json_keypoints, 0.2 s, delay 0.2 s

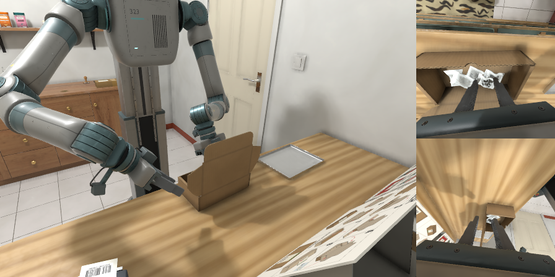R 627 -160 153, -4 67 -74, -100 -6 0, 40. L 553 71 42, 47 8 -88, -18 98 0, 44. Base. Camera 1107 -373 567, -74 50 -45, 55 83 2
{"right": {"points": [631.6, -240.3, 242.1, 656.5, -158.5, 152.7, 596.5, -162.0, 152.9]}, "left": {"points": [496.5, 61.2, 147.9, 546.8, 102.8, 42.2, 558.6, 39.6, 42.5]}, "base": [0.0, 0.0, 0.000]}

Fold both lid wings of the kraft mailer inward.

{"right": {"points": [631.6, -240.5, 242.1, 656.5, -158.7, 152.7, 596.5, -162.3, 152.9]}, "left": {"points": [492.9, 71.4, 177.8, 548.1, 106.4, 72.1, 551.8, 42.2, 72.4]}, "base": [-0.1, 0.0, 0.000]}
